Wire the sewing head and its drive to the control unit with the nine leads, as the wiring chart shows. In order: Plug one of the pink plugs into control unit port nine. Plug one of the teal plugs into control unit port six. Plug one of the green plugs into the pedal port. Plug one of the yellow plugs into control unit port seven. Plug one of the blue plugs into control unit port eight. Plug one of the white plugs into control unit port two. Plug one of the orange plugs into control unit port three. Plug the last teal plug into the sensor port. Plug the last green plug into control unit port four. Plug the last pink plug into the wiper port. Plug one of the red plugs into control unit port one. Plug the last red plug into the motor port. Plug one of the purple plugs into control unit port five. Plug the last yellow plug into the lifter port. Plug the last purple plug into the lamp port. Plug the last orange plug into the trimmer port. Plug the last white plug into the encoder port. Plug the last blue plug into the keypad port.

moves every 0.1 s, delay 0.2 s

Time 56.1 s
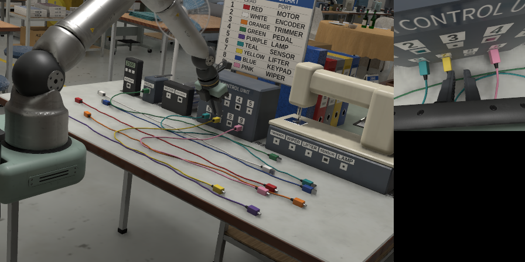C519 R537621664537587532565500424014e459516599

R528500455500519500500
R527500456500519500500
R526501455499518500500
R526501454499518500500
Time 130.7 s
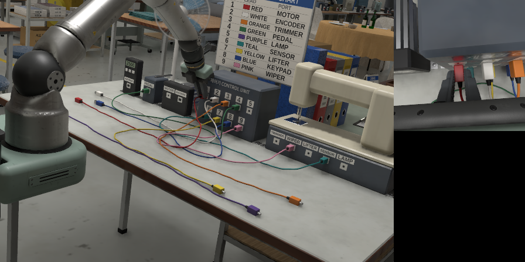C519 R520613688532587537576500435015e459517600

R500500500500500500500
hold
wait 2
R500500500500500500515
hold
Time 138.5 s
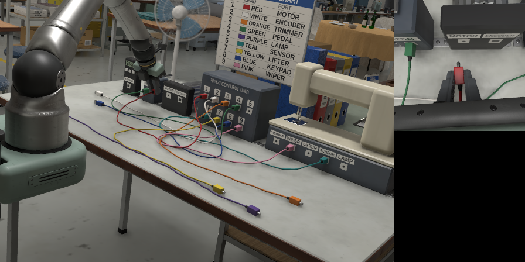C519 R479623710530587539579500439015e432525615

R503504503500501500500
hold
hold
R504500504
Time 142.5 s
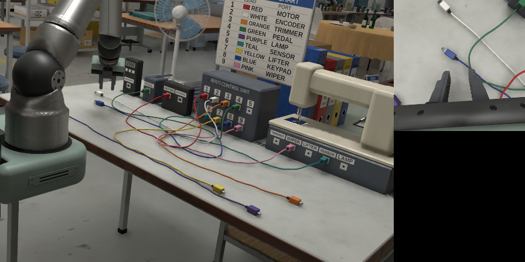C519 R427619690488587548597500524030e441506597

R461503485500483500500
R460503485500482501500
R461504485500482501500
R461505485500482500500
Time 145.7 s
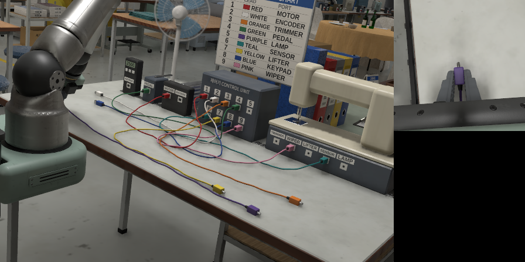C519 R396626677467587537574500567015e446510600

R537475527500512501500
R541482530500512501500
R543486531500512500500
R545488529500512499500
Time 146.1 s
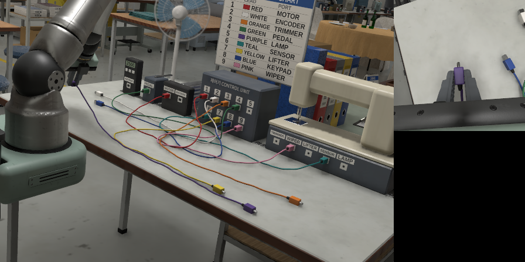C519 R408615688472587542584501555015e449508596

R547490525500513499500e508508503
R550491518501513500500e511506500
R552492511501512500500e510503497
R553493502500512500500e510500494
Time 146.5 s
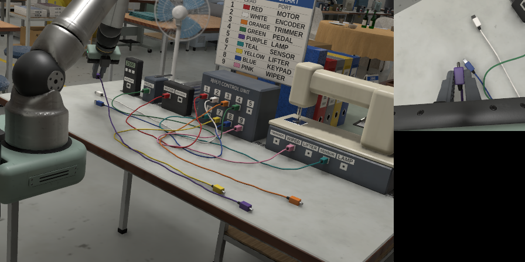C519 R431609701482587547594500535015e452511598

R553495493500513500500e511497490
R551496485500513499500e511494485
R549498478500512499500e510492483
R547499474500512500500e508490481
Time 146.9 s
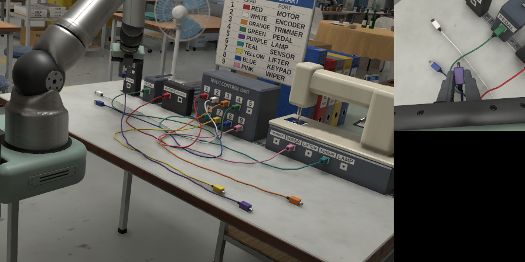C519 R452607701490587549598500519015e458510593

R547499471500513500500
R546499470500512500500
R545499470500512500500
R546500470499513500500
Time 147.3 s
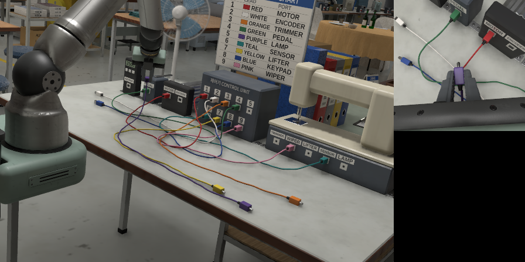C519 R473606690500586550600500500015e462506585

R545500471499512500500
R546499471500512500500
R546499470500513500500
R546500470500513500500
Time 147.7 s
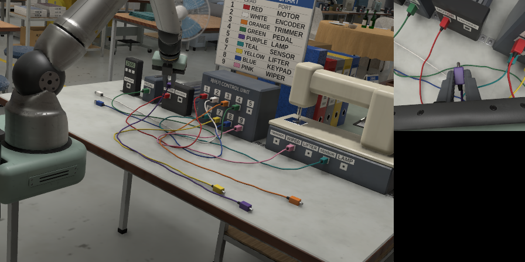C519 R495606678509587549598500481015e465504578

R546500470500512500500
R546500470500512500500
R546500470500512499500
R546500471500512499500
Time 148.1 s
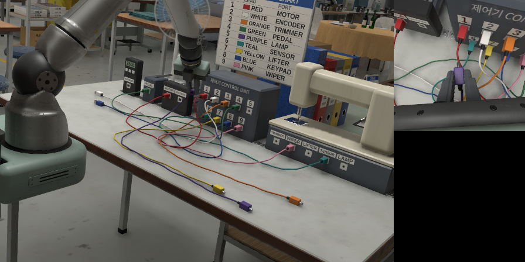C519 R516606666518587546593501463015e470504573

R546502471500513500500
R547505475500513500500
R547510480500512500500
R538517492500509500500
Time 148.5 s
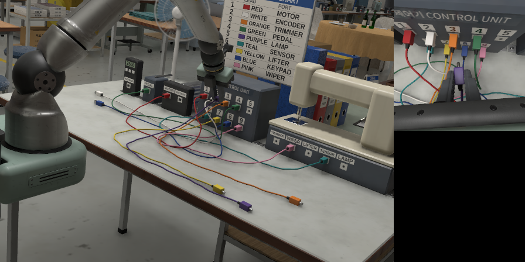C519 R537606654527587542584500445015e475506571

R527521503500506499500
R514515506500503499500
hold
hold
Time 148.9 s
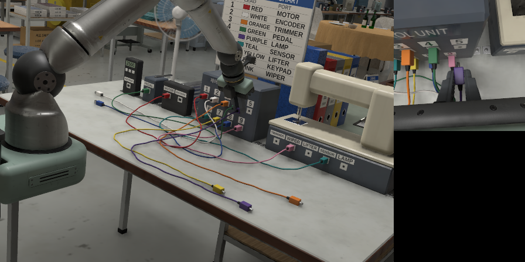C519 R552614652532587538577500436015e480515575

hold
R504500505499500501500
R508499510
R509500510
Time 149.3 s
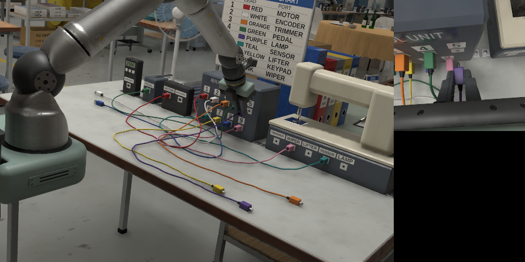C519 R553614653532587538576500435015e481516576

R508500508
R506500506
R505500507
R506501508
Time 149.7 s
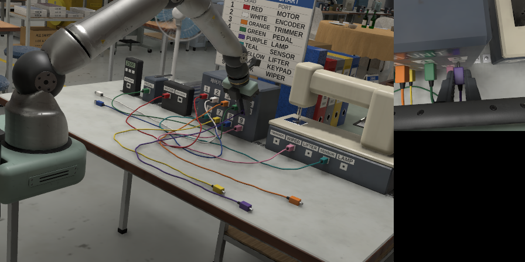C519 R556614657532587537576500435015e482519578

R507501509
R507501509
hold
hold
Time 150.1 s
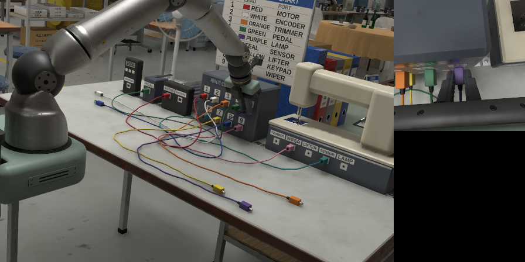C519 R557614658531588537576500435015e483521580

R502501503
R499501500500500500500
R498501500
hold
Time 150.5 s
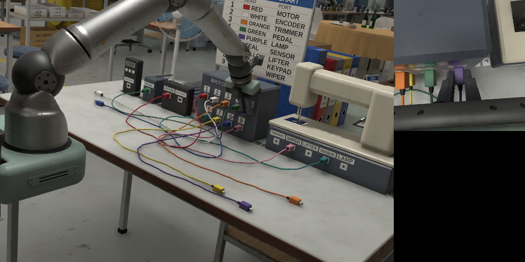C519 R557614658531587537576500435015e483520579

hold
R500500500500500500500
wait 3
R500500500500500500515
hold
hold
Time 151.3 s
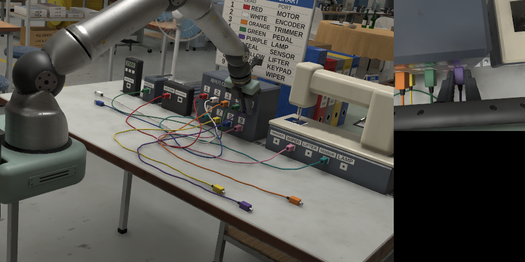C519 R557614658532587537576500435021e483520579

hold
R498495497
R492484490500502501500
R488477480500506501500
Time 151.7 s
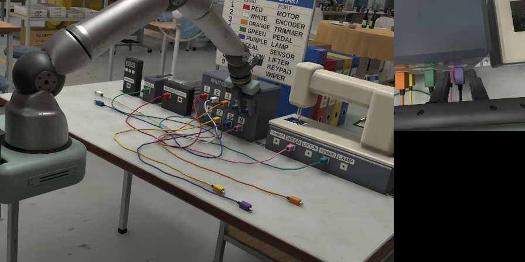C519 R557613657532587537576500435030e482519579

R487482471500512500500
R488491465500516500500
R489498462499517500500
R490503460499518500500
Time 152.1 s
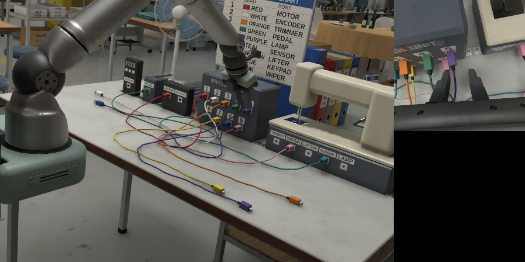C519 R552605643538587530562501421030e473507575

R490506460500518500500
R491507460500518500500
R491507460499518500500
R491507461499518500500
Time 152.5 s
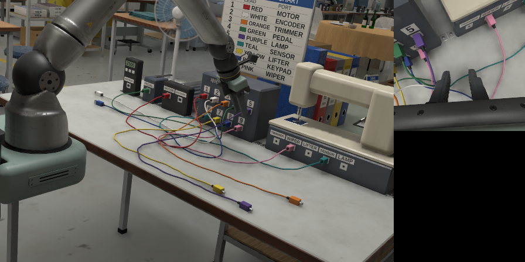C519 R549607627544587520541501409030e463501576

R491507460500518500500
R490508460500518500500
R490507460499518500500
R490507460499518500500
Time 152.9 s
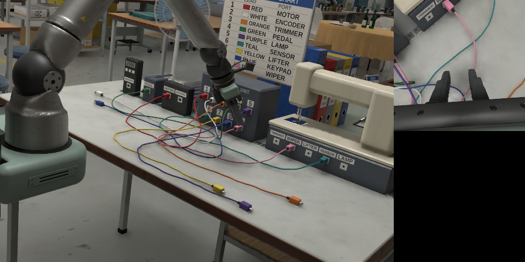C519 R546611609548587508514501401030e456498579

R490507460500517500500
R490508460500517499500
R490507460499518499500
R489507461499518500500
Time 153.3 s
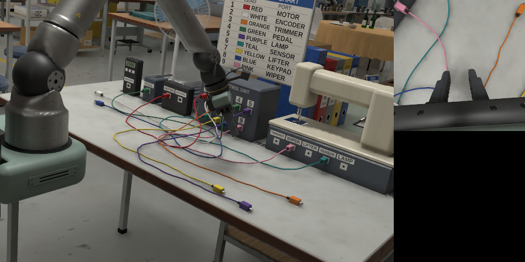C519 R541614589549587493484501401030e451498582

R489508460499518500500
R489508460499518500500
R489507460500518500500
R489508460500518500500
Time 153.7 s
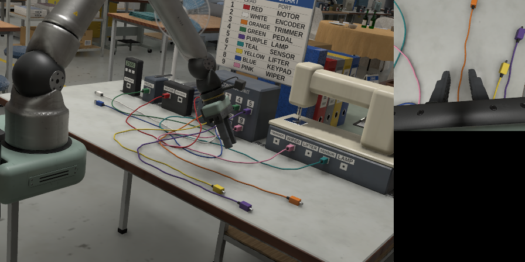C519 R538617573546587480460500408030e449500586

R488510460499518500500
R489512465499517500500
R491517472500516500500
R495517482500512500500
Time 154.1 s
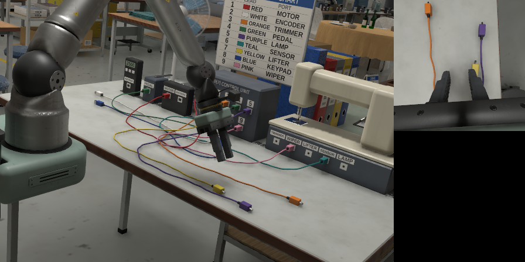C519 R534622556539587469437500423030e452503589

R498510492499506500500
hold
hold
hold
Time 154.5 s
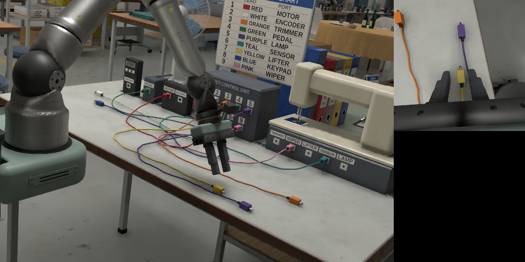C519 R533626551535586464428500430030e456508592

R498514501
R497526502501499500500
R498525501
R499518500500500500492
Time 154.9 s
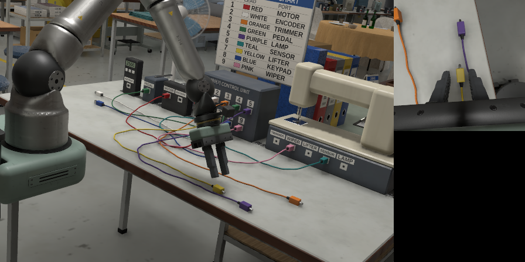C519 R532632551535587464429500430030e459511593

R499510500
R500504500
R500501500
hold
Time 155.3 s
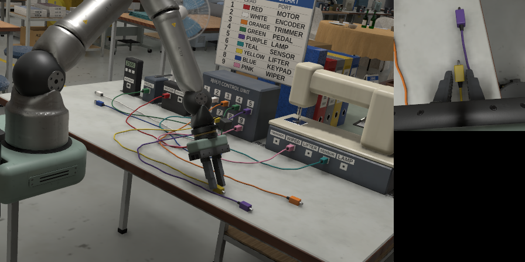C519 R532637551535587464429500430022e462514595

hold
R500500500500500500478
hold
hold
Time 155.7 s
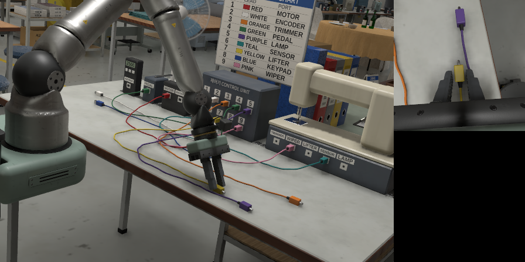C519 R532638551535587464429500430015e462514595

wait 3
R501486501500496500500
R503472502500492500500
R509470507500488500500
R517475513500484500500
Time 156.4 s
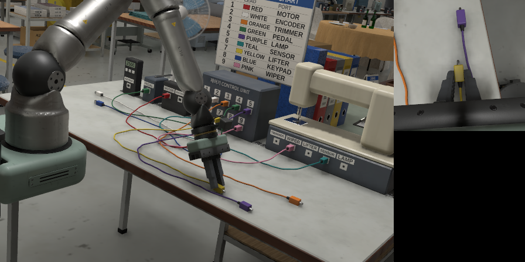C519 R532631552537587467433500426015e459509591

R524482517500482500500
R527488520500482500500
R529494522500482500500
R529497522500482500500
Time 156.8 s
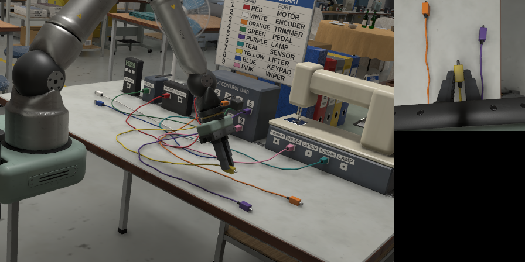C519 R540623558544587476452500412015e458503583

R529499522501482500500
R529499523501482500500
R529499523500482500500
R528499523500482500500
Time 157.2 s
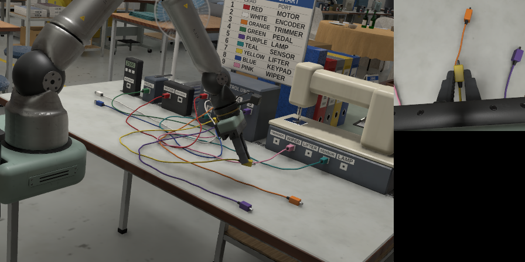C519 R552622569548587489477500403015e466502575

R528500522501482500500
R528499522501482500500
R528499523501482500500
R527499523501482500500
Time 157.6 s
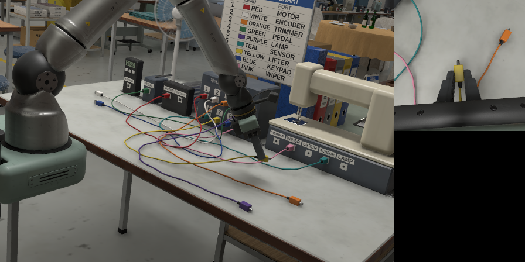C519 R565622579549587502505500400015e476505565

R527500522501482500500
R527500523500482500500
R527500523500481500500e525523471
R527500523501481500500e526527472
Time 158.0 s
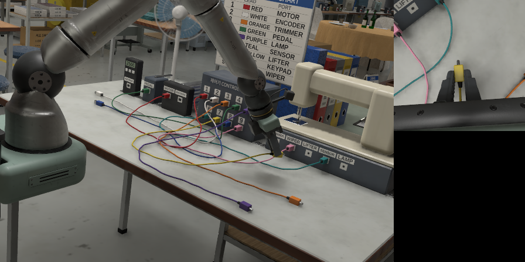C519 R578621592546587517536500407015e487512554

R527501522501482499500e525531477
R526504523501482499500e524535483
R525508522500482500500e524540489
R524511522500483500500
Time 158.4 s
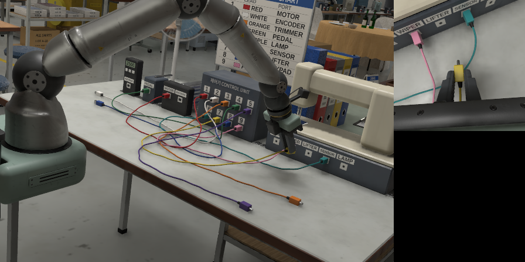C519 R588622601540587529558500419015e499526544

R520517520501487500500
R515519517501492500500
R508512510500496499500
R502504503
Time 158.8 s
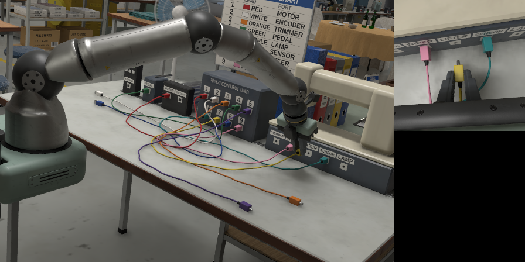C519 R597628610532587537575501434015e507544545

hold
hold
R505500505
R509499509
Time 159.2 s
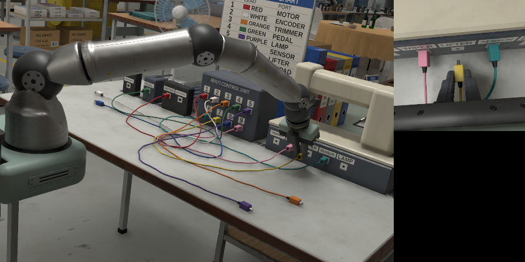C519 R598630612532587538576500435015e508545546

R509500510
R507500508
R507500507
R506501507
